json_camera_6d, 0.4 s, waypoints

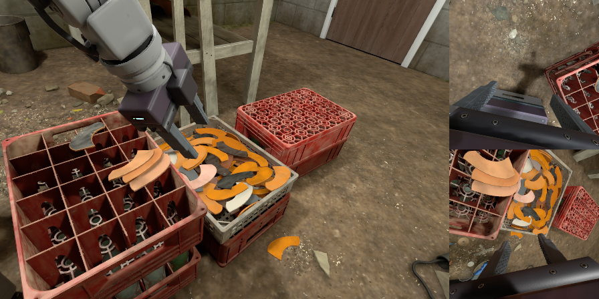R -51 -25 422, 28 47 83, 24 -88 42, 57. L -616 -151 444, -8 76 65, 100 9 2, 110. Camera 705, 8 -76 -65
{"right": {"position": [-0.051, -0.025, 0.422], "rotation": [-0.929, -0.078, 0.361, 0.236, -0.878, 0.417], "gripper": 0.057}, "left": {"position": [-0.616, -0.151, 0.444], "rotation": [0.039, -0.646, 0.762, 0.996, 0.090, 0.025], "gripper": 0.110}}

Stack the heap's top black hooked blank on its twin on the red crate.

{"right": {"position": [-0.025, -0.042, 0.471], "rotation": [-0.655, -0.434, 0.619, 0.646, -0.746, 0.160], "gripper": 0.057}, "left": {"position": [-0.615, -0.151, 0.444], "rotation": [0.039, -0.646, 0.762, 0.996, 0.089, 0.024], "gripper": 0.110}}
